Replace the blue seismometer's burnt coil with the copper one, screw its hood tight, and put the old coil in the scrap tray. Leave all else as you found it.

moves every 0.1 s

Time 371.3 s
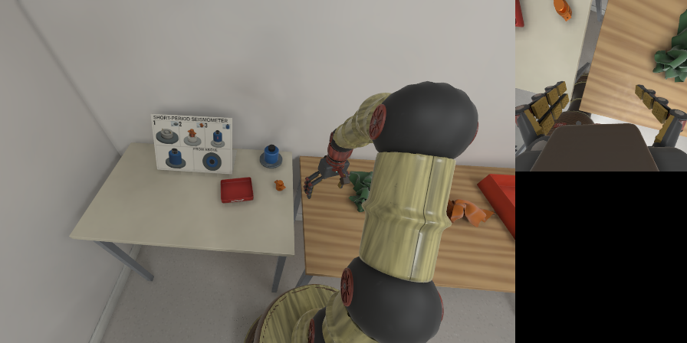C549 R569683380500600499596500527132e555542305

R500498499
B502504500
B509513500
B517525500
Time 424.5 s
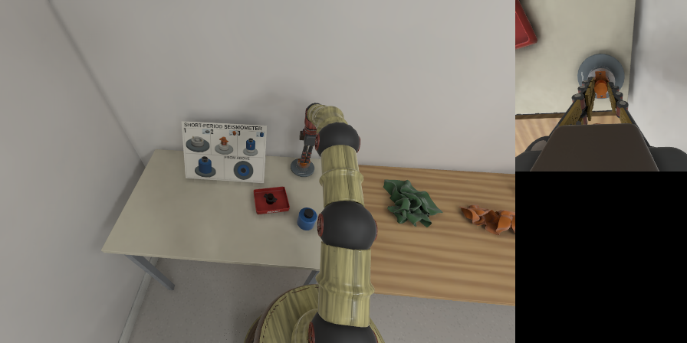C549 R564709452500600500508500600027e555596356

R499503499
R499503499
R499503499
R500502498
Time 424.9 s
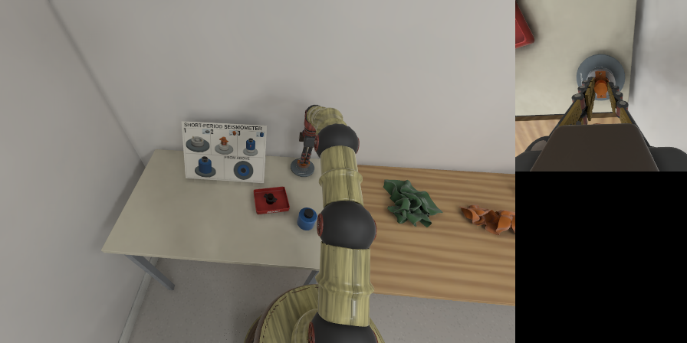C549 R564712452500600500508500600027e555598356

R500501498
R500500498500500500516
hold
hold
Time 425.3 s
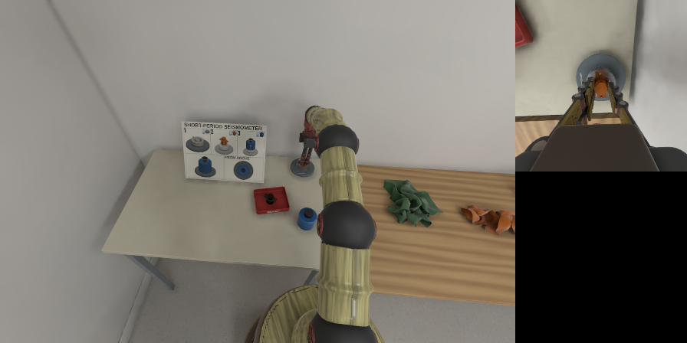C549 R564713452500600500508500600028e555598357

hold
hold
hold
hold
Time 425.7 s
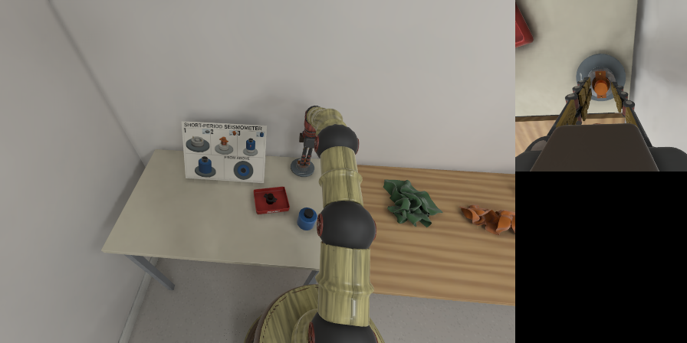C549 R564713452500600500508500600043e555598357

R499494498
R499489498
R499480499
R499473499500499499500
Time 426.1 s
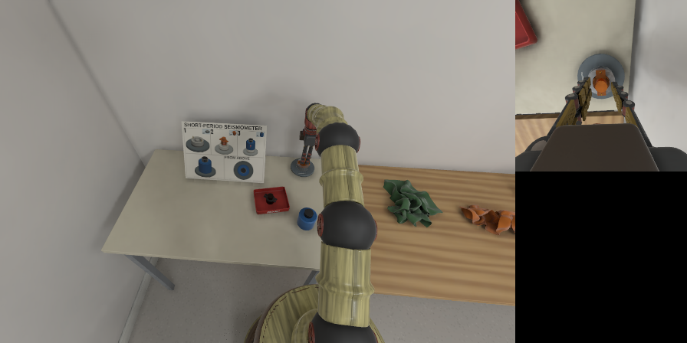C549 R564708452500600500508500600043e555596356

R499463499500495499500
R499457497500490500500
R500452498500485500500
R500451498500481500540
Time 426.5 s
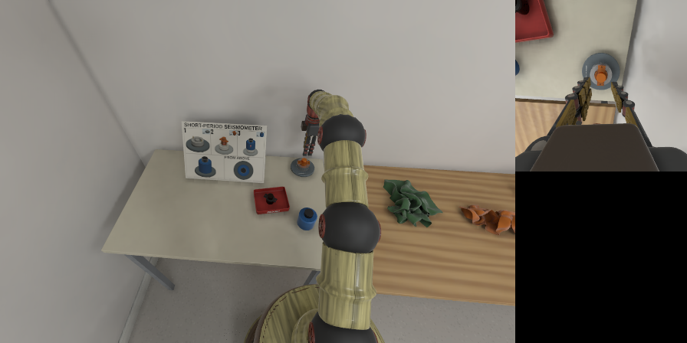C549 R564691452500600500492500600043e555588353

R499456498500478500540
R499463496500478500540
R498473490499478500540
R498480484499478500540
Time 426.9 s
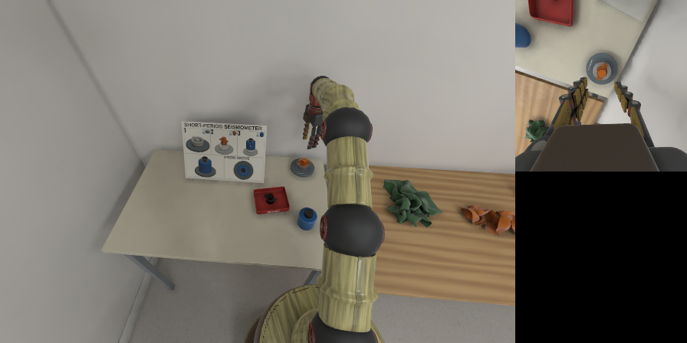C549 R564678450500600500462500592061e555581349

R497488474500478500540
R497494464500478500536
R496497454500478500500
R495497447499478500500
